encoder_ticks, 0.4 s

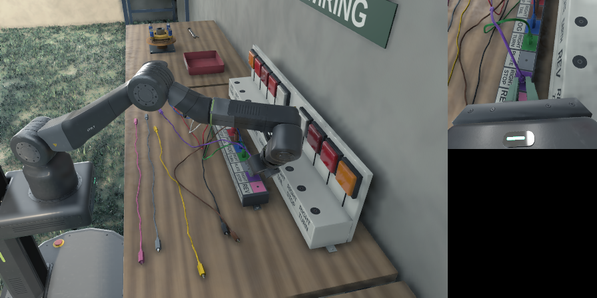R joints 21 68 26 30 107 -122, 692 -195 847, -14 56 -81, 97 25 0, 13. Torso joints 343. Base. Camera 407 -982 1520, 19 79 -58, 97 -23 0
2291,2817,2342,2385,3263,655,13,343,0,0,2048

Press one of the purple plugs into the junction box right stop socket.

2290,2828,2349,2379,3247,648,0,342,0,0,2048
